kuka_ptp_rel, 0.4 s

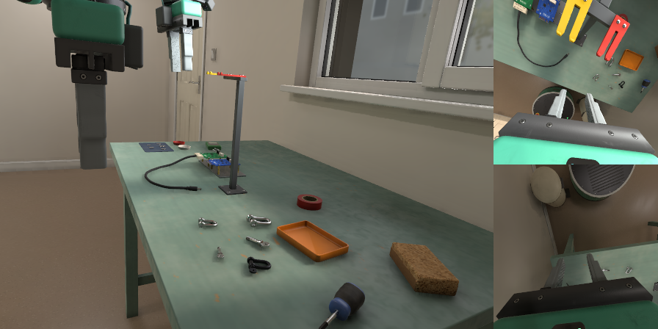R joints 8 62 -24 118 -121 91 -134, 429 -402 224, 0 0 -100, 18 98 0, 43. L joints 68 3 -67 62 62 -91 56, 697 -54 313, 5 -9 -99, 6 -99 10, 38. Torso joints 866. Camera 356 -724 301, 61 75 -26, 78 -62 8

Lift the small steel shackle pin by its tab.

R: PTP_REL {A1 13.82, A2 -13.51, A3 -3.60, A4 -11.23, A5 -5.85, A6 9.34, A7 38.82}
R: GRIP(19.5)
L: PTP_REL {A1 -12.37, A2 8.24, A3 6.52, A4 21.08, A5 -9.53, A6 19.32, A7 20.35}
L: GRIP(19.7)
